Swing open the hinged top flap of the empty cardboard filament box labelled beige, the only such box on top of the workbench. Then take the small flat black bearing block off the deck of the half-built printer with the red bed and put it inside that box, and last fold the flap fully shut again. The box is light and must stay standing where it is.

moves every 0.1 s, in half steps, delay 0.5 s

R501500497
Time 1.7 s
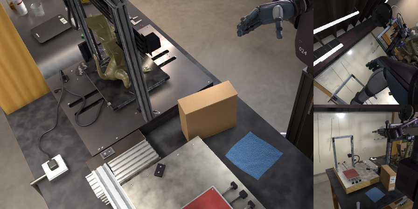C550 R544648424456515412411502545081t513490603i518589604m503590605r489590602l476588586e567625512

hold
Ri501500500r500491501l500498501
Rm501500500r500464495l502480506
Ri502500500m502500500r502446473l505455497
Rr502457456l506449473
Rl503468461
Rl502489471
Rl501499488
Rt500501500i500499500m500499500r500500496l501500495
R496516506503504497500t500512501i500486501m500488500l500501496e510498503
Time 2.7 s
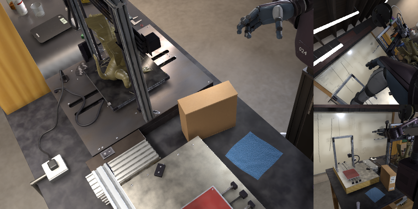C550 R544648424456515412411502545081t513490603i519589604m504590605r489553596l478566591e567625512

R485542518505508492500t500512501i500486501e517496507
R478570533509514484500t500507501i500494500m500488500e506498504
R473590544511518477500t500505500i500497500m500495500e496500499
R475600549513524472500t500505500i500498500m500499500r500500499e504498494
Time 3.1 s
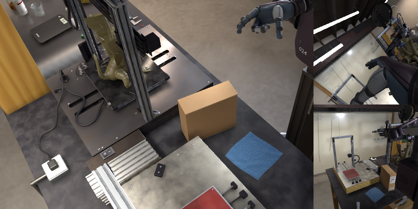C550 R544648424456515412411502545081t513489603i520589604m505590605r491533559l482532554e567625512

R482604551514526469500t500515500i500492500m500496499r500500498l500500498e506498487
R496602548516526469500t500505500i500498500m500497500r500500499l501500500e500502481
R504598547516526469500t500498500i500501500m500499500e487504475
R510596545518526468500r500500501l500500501e485508469
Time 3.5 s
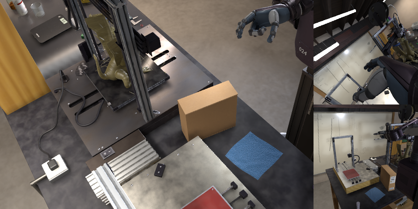C550 R541655427452520414413505549064t513500604i520576605m505578605r491533556l482533550e569624512

R514594544518526468500
R519594542516526469500m500501500
R521594539516526469500
R522596539516526469500
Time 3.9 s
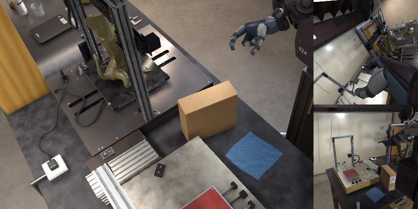C550 R537679439445540427426517565050t513510605i520572605m505573605r491533555l482533549e568625509

R522596539516526469500e470524447
R522600539516526469500e469528443
R524604536516526469500
R521610535516526469500
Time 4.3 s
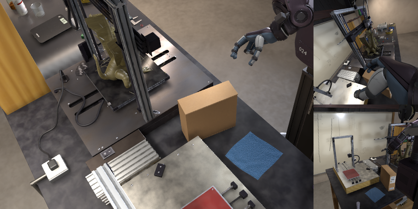C550 R539695448443557441441523578057t513505605i520574605m505574605r491533556l482533550e565626504

R517610530515524471500e435568436
R509602524513520476500
R501586515508516482500
R498556507504510488500
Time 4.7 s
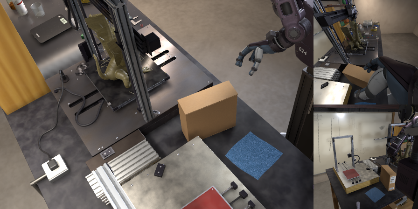C550 R544715456448574457461524589057t513504605i520574605m505575605r491533556l482533550e559630494

R501526502
hold
hold
hold
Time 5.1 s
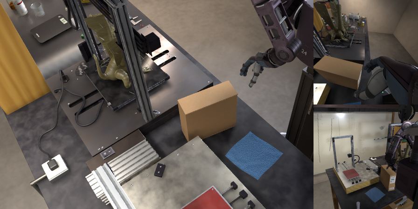C550 R547739464459587475482520596057t513504605i520574605m505575605r491533556l482533550e546645479

hold
hold
R503498497
hold
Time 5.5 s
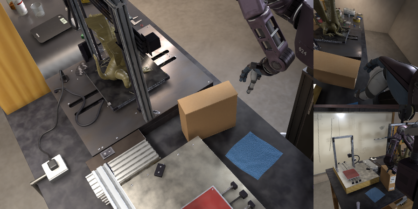C550 R547745464461589477486519597057t513504605i520574605m505575605r491533556l482533550e544648478

hold
hold
R502522499e484524486
R501544497e472548474
R496560495e469562467
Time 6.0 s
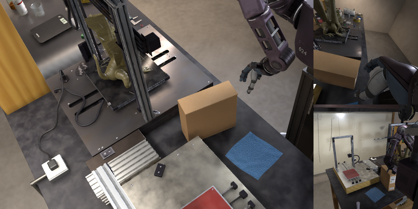C550 R547744464461589477486519597057t513504605i520574605m505575605r491533556l482533550e544648478

R490560491e467564474
R483546489e464556489
R480528490e468538505
R483506493500500500500e484512510
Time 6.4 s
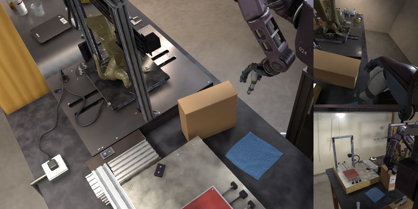C550 R547748464461589477486519597057t513504605i520574605m505575605r491533556l482533550e541652475

R495492498
R502482499
R504478499
R501472497
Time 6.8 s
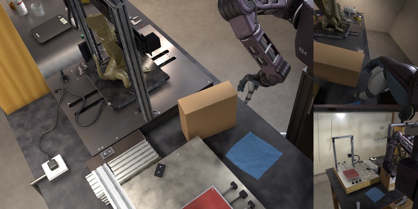C550 R544758462462589477486519597057t513504605i520574605m505575605r491533556l482533550e535663472

R499466498
R497454499e517458524
R495444498501498502500e522448530
R489428493501492502500
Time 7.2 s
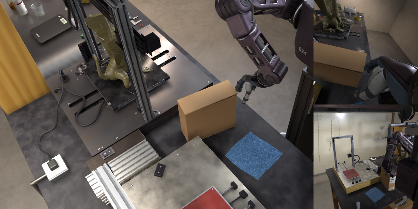C550 R543756462461589477486519597058t513504605i520574605m505575605r491533556l482533550e535662474

R482418492501488504500
R466404487501480504500e534432564
R451400482502474506500e547428566
R436402476503468509500e537444567
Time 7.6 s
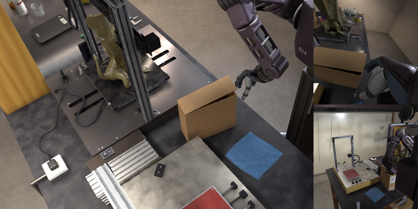C550 R542747461461589477486519597058t513504605i520574605m505575605r491533556l482533550e537653479

R427412473504462511500e525462563
R413422470504460511500e517474553
R405430466503458509500e502488548
R397442463503462509500e484506538
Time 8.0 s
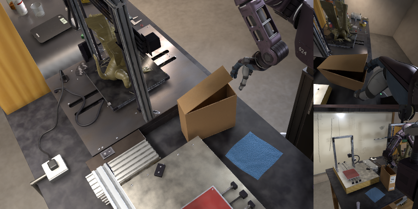C550 R537731460462589474476518595058t513504605i520574605m505575605r491533556l482533550e540645488

R393456462503468509500e471518525
R388472460503476508500e463528505
R386486454501484504500e459534487
R385502452501492504500e449548471
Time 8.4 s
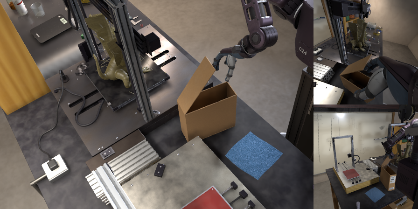C550 R519713453465587465449513585058t513504605i520574605m505575605r491533556l482533550e546635503

R387518451499496503500
R392534454
R400544457
R419546463
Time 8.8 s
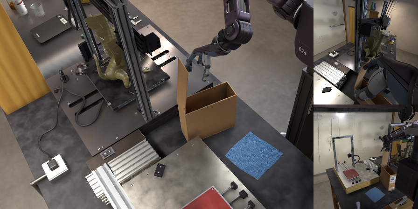C550 R497706446468587461434510575058t513504605i520574605m505575605r491533556l482533550e540640505

R441542472
R470528483
hold
R504502499
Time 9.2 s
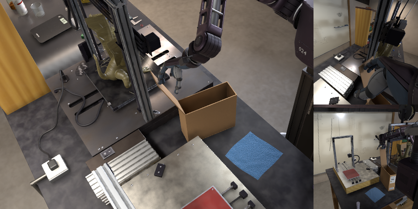C550 R475711437469586461433509574058t513504605i520574605m505575605r491533556l482533550e530652497

hold
hold
hold
hold
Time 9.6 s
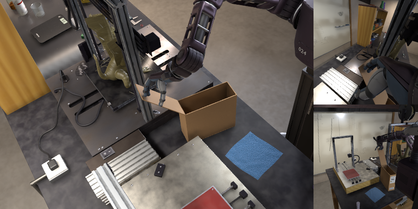C550 R466717434469586460433509574058t513504605i520574605m505575605r491533556l482533550e527659492

hold
R506498498
hold
hold
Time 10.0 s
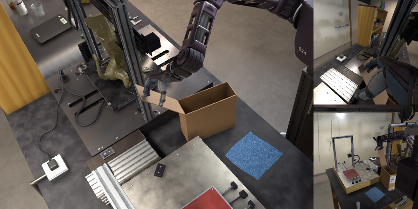C550 R466717434468586460433509574058t513504605i520574605m505575605r491533556l482533550e527659492

hold
R514492493503496501500t500504500i500495500m500495500
R526488482505490502500
R535492462511480500500t500504500m500495500
R536504447515472501500t500501500i500499500m500499500e502514476
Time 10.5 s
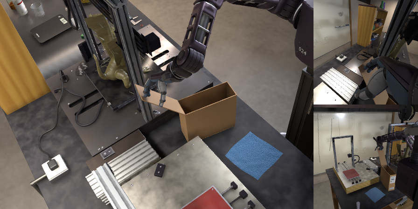C550 R467717434468586460433509574058t513504605i520574605m505575605r491533556l482533550e527659492

R530518440518468502500t500509499i500496499m500496499r500501499l501500499e494530472
R518526443516466503500t500502500i500498500m500499500r500501500l501500500e489538474
R505534449516466503500t500509499i500495500m500494499r500500499l500500499e486544478
R497538456516466503500t500498500i500501500m500501500r500500501l500500501e482550479
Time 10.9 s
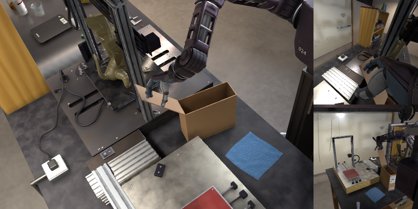C550 R470715430470587461428507569050t513508605i520570605m505570605r491533556l482533550e528658490

R486542462516466503500e482556481
R478542463516466503500i500502500m500503501e484560480
R470542464516466503500e487564477
R466540463516466503500e492566471
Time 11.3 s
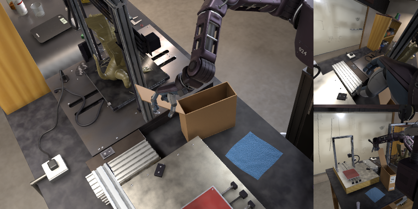C550 R474720419478591466414498552042t513513604i520567605m505567605r492534555l482533550e526665485

R464536464513470502500e500566466
R467530467511476500500
R480518480507486502500
hold
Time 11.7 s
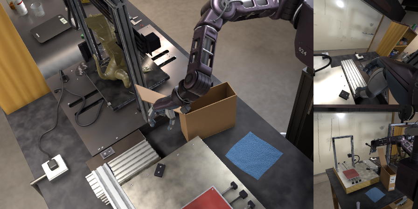C550 R470729412484595472405492530045t513511604i520568605m505569605r492534556l482533551e523676480

hold
hold
hold
hold
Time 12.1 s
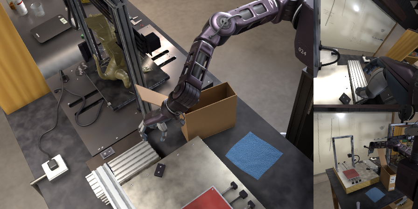C550 R463735407488597477401491514045t513511604i520568605m505569605r492534556l482533551e524686475

R504500499
R504506499
R504516499e500520500
R504530499e501534502
